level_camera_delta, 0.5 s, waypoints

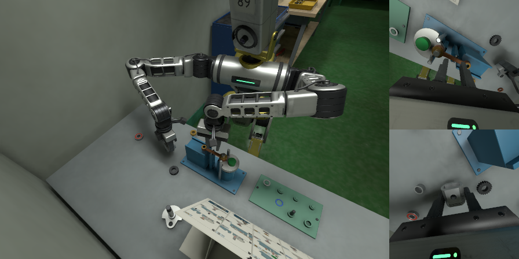R -158 687 517, 0 100 0, 54 0 -84, 46. L 41 585 427, 0 100 0, -95 0 33, 28. Base. Camera 764, -4 75 66, 100 5 0

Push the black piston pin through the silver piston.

R554416485500558499490 L638523399500495500500 B500500500
